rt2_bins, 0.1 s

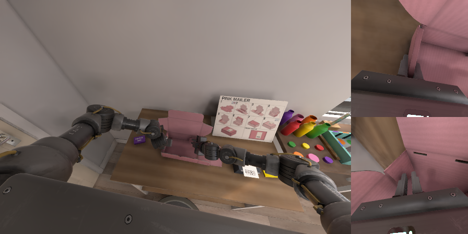R 529 -42 48, 58 41 -70, -78 3 -63, 12. L 503 148 25, 44 -1 -90, -2 -100 0, 9. Base. Camera 126 13 769, 64 11 -76, 17 -99 0

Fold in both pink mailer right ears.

0 122 122 140 131 128 131 226 128 128 128 128 128 128 255 128 128 128
